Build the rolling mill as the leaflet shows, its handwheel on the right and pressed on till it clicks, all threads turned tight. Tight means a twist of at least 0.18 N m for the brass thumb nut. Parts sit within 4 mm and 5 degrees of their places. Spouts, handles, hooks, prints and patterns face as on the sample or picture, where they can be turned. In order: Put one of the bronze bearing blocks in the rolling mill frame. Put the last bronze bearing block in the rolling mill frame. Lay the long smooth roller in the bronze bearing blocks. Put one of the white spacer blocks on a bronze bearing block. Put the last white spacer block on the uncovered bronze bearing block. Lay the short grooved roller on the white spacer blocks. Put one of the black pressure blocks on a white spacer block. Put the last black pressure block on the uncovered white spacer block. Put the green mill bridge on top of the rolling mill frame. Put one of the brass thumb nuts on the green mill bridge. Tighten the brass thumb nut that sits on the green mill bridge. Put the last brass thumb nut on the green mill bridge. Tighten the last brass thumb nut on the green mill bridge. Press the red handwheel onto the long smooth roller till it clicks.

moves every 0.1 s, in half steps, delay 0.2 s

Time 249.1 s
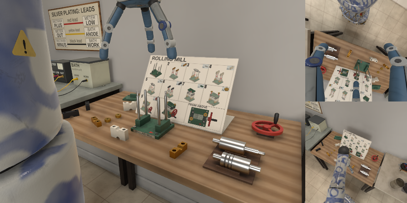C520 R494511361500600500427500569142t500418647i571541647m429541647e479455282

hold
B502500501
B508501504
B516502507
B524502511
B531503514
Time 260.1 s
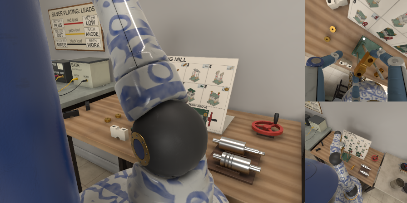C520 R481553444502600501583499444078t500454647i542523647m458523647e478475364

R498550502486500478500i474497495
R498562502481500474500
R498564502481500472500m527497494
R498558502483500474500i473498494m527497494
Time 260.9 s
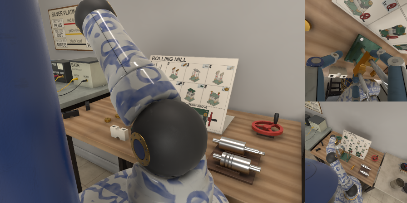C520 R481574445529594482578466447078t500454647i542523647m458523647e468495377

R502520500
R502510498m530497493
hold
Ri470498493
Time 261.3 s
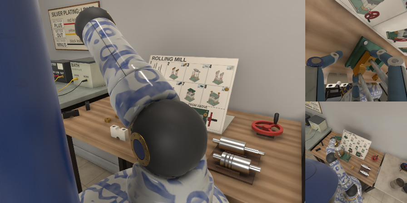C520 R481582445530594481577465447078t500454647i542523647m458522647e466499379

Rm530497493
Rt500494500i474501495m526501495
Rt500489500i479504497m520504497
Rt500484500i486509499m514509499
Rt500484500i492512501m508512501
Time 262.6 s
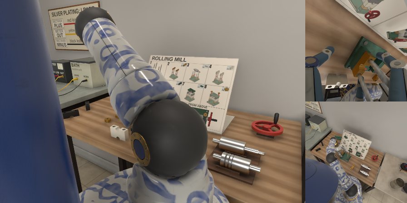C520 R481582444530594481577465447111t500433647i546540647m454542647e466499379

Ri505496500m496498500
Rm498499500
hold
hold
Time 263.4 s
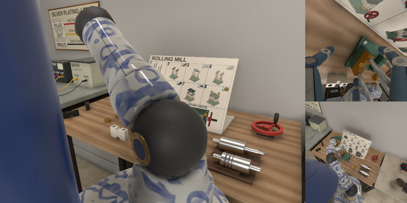C520 R481580445530594481577465447119t500433647i559534647m441534647e466498379

R493406474506504508500
R489412452508504510500
R480440424506504510500e498422418
R476474406506504510500
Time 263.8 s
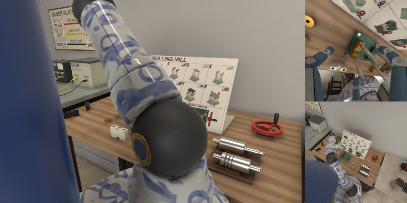C520 R480563441526595484578470445119t500433647i559534647m441534647e469489373

R474502397506504510500
R480520394506504508500
R498530398504504508500
R520534402504504510500
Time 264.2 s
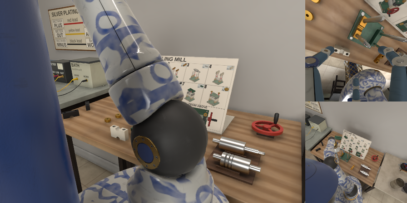C520 R475559421518598489578479442119t500433647i559534647m441534647e470472354

R550534417506504510500
R573534437506504510500
R591532456506504510500
R601528470504504508500
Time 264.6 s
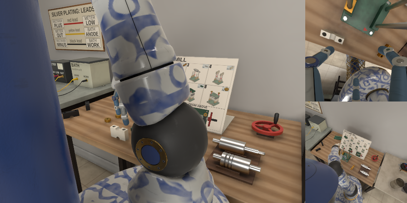C520 R482566402511599494578487438119t500433647i559534647m441534647e480462339

R602532478504504508500
R598538482504504508500
R580546484506504506500
R556550489504502504500
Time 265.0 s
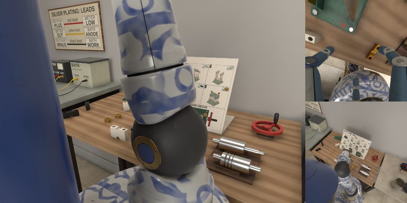C520 R503573397504600497577496436119t500433647i559534647m441534647e491458336

R532544493502502502500
R512530498
R502514500
R500504500
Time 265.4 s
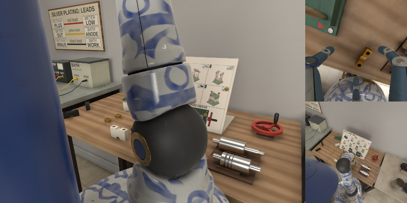C520 R513583395500600500575500434119t500433647i559534647m441534647e493460343

hold
hold
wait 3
R498506502t500506500i496498500m504498500
R498516504502498500500t500511500i491495500m509495500
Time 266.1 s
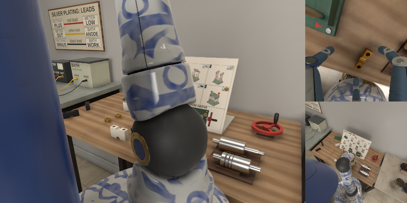C520 R513584395500600500575500434119t500433647i559534647m441534647e492461345

R500526504t500511500i490495500m510494500
R502532502t500507500i490495500m510494500
R500526500t500504500i490494500m510494500
R500516500t500503500i491494500m509495500
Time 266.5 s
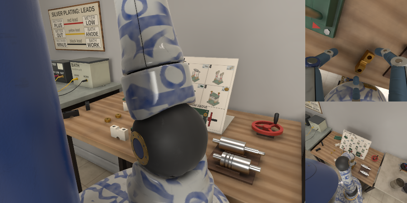C520 R513588396500600501576500435099t500444647i550529647m450529647e492462348

R500506500t500505500i496497500m504498500
Rt500507500i500501500m499501500
Rt500498500i496499500m503499500
Rt500503499i487493498m513493498
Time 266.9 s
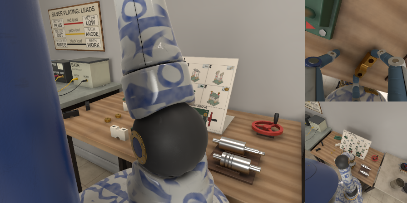C520 R513591396500600501576500435085t500449647i543524647m456525647e491464352

Rt500511498i476487495m524487495
Rt500520497i470484491m531484491
Rt500515498m530487492
Rt500494501i499504500m502504500
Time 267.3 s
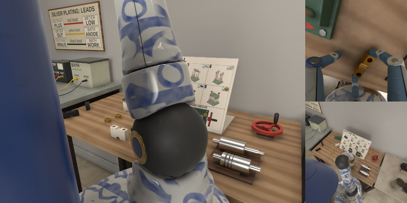C520 R513591396500600501576500435074t500457646i542518646m458519646e491464352

Rt500488502i499508501m502507501
Ri498509501m502508501
Ri496506501m504506501
Ri494506500m506506500
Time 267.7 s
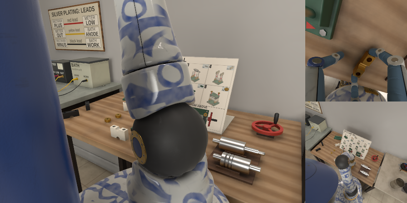C520 R513591396500600501576500435077t500456646i544520647m457520646e491464352

Ri493505500
Ri493503499m507503499
Ri492501499
Ri492499499m508499499
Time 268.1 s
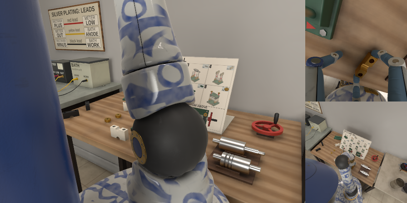C520 R513591396500600501576500435082t500454646i543527647m457526647e491463352

Ri491498499m509498499
Ri491497499m509497499
R500492500i490496499m510496499
R500478500i490496499m511496499
R500464500500486502500i489495499m511496499
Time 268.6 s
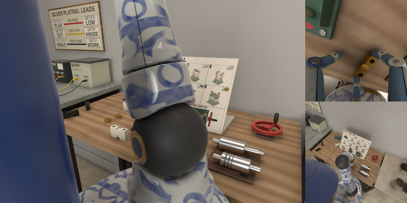C520 R513591396500600501576500435082t500454646i543527647m457527647e491464352

R502458502500460500500m512496499
R502458508500440500500i488496498m512496499
R502456512500430500500i487496498m513496499
R506458516498428498500
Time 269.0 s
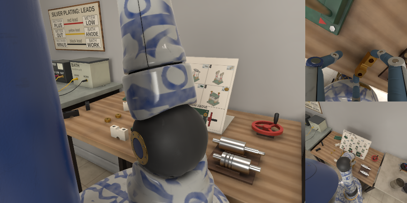C520 R513584396500600501587501451080t500454646i543524647m458524647e494461346

R508458518498426498500i486497498m514496498
R508460522500424500500
R510460524500424500500i485497498m515497498
R511462526500426500500i484497498
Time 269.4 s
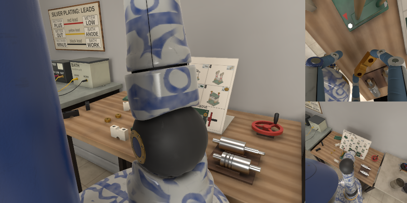C520 R514575399500600500600500503079t500454646i542523647m458523647e498458341

R511462528500428498500m516497498e502500500
R511462528500426498500i483497498e500502502
R511464528500426500500m517497498
R511464530500426500500
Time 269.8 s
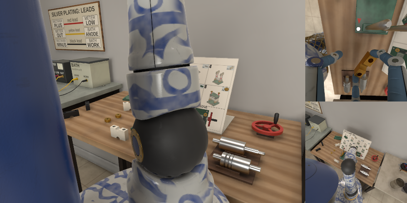C520 R517567405500600500584499554078t500454646i542523647m458522647e500458340

R511464530500428500500i482498497m518498497
R509464530500426498500
R507466530500426498500i481498497m519498497
R505466528500426500500
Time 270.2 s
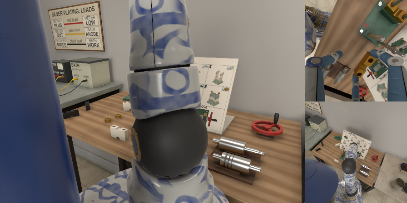C520 R519559411500600500543500590078t500454646i542523647m458523647e501458341

R501466528500426500500i480498497m520498496
R495466528502426500500
R489468526502426500500i479497497m521498496
R482470522500426498500
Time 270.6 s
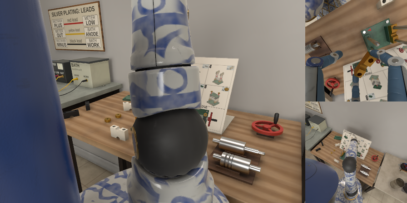C520 R519552417500600500490500600078t500454646i542523647m458523647e502459343

R474474521500428498500m522498496
R470480519500430500500i478497496
R474488515500436500500i477497496m522497496
R484496510500450500500m523497496
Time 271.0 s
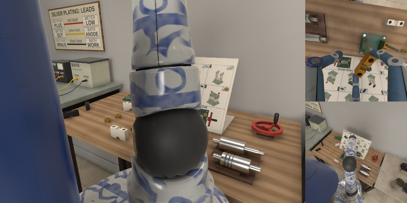C520 R515547422501600500440500580079t500454646i542523647m458523647e503460345

R492504504500468500500i476497496e492502504
R496506500500484500500
Ri475497495m524497495
hold
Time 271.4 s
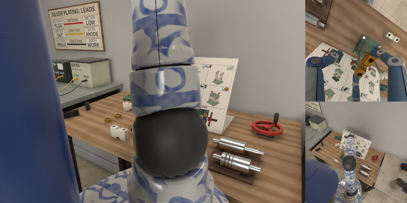C520 R512547424501600500418501557078t500454646i542523647m458523647e502460346

Ri474497495m525497495
hold
Ri473496495
Rm526496495
hold
Ri472496494
Rm527496494
Ri471496494
R502502500502500504500m528496494
R504506498502498508500
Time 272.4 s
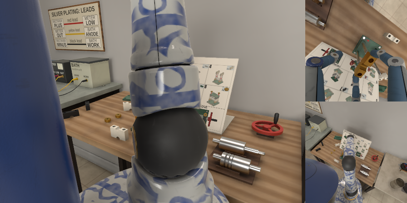C520 R512547424501600500417501556078t500454646i542523647m458523647e502460346

R504512498502498508500i470495493m529496494
R504520498502500506500
R502528498502500504500
R500530500i469495492m530496493
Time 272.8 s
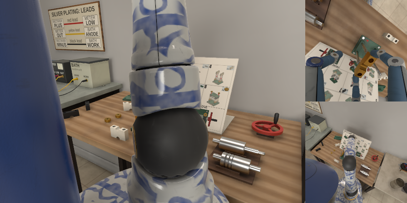C520 R512549424497600501417497556078t500454646i542523647m458523647e502460346

R500532500504500504500
R502538498508500512500i468495492
R504548496512500520500m531495493
R504558496519500528500i468495492
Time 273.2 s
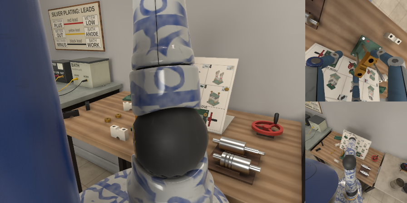C520 R512555424494600503417494556078t500454646i542523647m458523647e503461348

R504566496521500530500
R504562496521500528500i467494492m532495492
R504556496514500520500m533495492
R502554496508500512500
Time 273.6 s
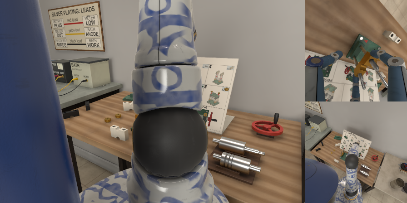C520 R512567424477596514420473554078t500454646i541524646m458523647e508462350

R502548498
R502538498i466494491m534495491
R500524498
R500510498i466493491m535495491
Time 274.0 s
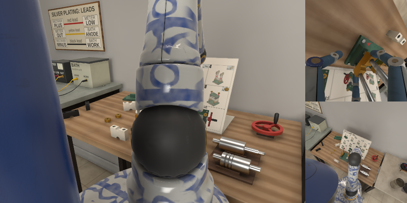C520 R512579424467592520423462551078t500454646i541524646m458523647e513465356

Ri465493491
hold
Rm536495491
hold
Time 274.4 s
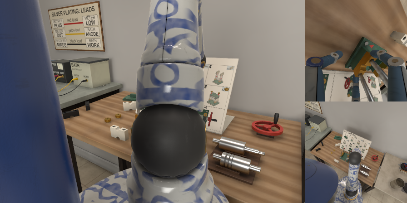C520 R512582424468592521423462551078t500454646i541524646m458523647e513466358

Ri464493490
Rm537494490
Rt500497500i466494491m535496491
Rt500491501i471497494m530499494
Rt500486500i477501496m524503496
Rt500483500i483505499m518507499
R500498498t500487500i488507501m514509501
Rt500492500i491508501m511510501
Ri494507501m508509500
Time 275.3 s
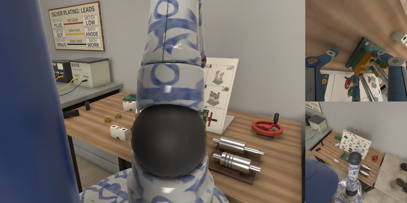C520 R512583423468592521423462551089t500440647i542526647m458526647e514466358

Ri496507500m505509499
Ri498508500m503509499
Ri501507499m501508499
Ri504506499m498505499
